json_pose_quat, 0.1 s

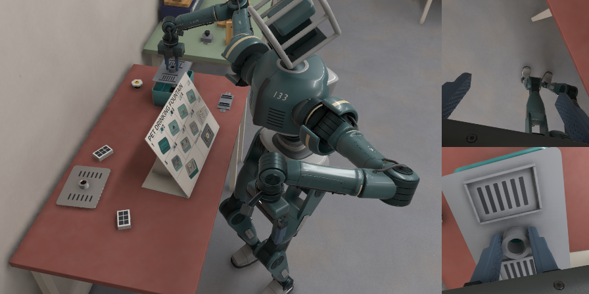R 110 -657 161, 0 1 -100, -69 72 1, 33. L 393 340 341, 0 0 -100, 0 -100 0, 110. Base. Camera 885 821 1268, -42 -58 -70, -83 56 3
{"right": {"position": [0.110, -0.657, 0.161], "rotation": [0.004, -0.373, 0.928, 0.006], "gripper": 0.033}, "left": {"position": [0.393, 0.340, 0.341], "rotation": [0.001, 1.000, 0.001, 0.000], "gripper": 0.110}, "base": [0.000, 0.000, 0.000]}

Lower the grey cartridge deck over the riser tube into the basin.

{"right": {"position": [0.110, -0.657, 0.160], "rotation": [0.002, -0.373, 0.928, 0.005], "gripper": 0.000}, "left": {"position": [0.393, 0.341, 0.341]}}
